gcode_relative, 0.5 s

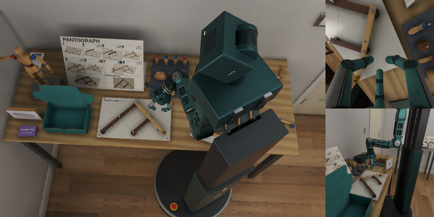R 337 68 883, 1 18 -98, -1 -98 -18, 34, tips 0 -26 153, 21 12 152, -21 12 152. Base. Camera -245 355 2328, 36 -19 -92, -48 -88 0

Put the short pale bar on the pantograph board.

G91 G1 X-53.1 Y-122.1 Z6.3 A1.3 B-5.4 C-26.9 S33.5
